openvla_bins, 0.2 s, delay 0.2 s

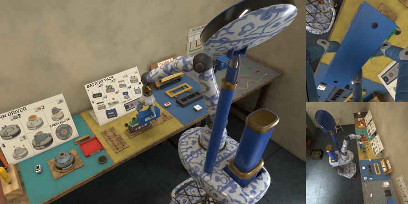R -35 68 1434, -2 77 63, -58 -52 63, 51, tips 0 -41 140, 25 16 136, -24 16 135. Base. Camera 1138, 0 -78 -62

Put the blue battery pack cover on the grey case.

128 128 129 127 128 128 64 128 128 128 128 128 128 128 128 128 128 128 128
